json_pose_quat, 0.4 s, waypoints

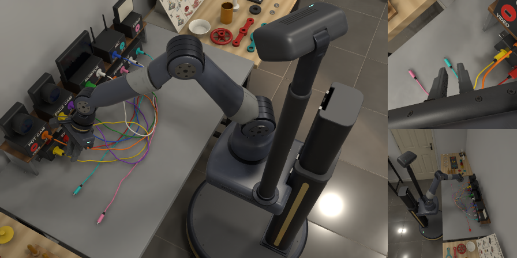R 547 368 165, 18 46 -87, 93 -38 -1, 20. Base. Camera -123 783 1320, 26 -50 -83, -88 -47 0
{"arm": {"position": [0.547, 0.368, 0.165], "rotation": [0.147, -0.802, -0.539, -0.212], "gripper": 0.020}, "base": [0.000, 0.000, 0.000]}

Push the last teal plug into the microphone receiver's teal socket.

{"arm": {"position": [0.535, 0.409, 0.077], "rotation": [0.180, -0.704, -0.661, -0.187]}}
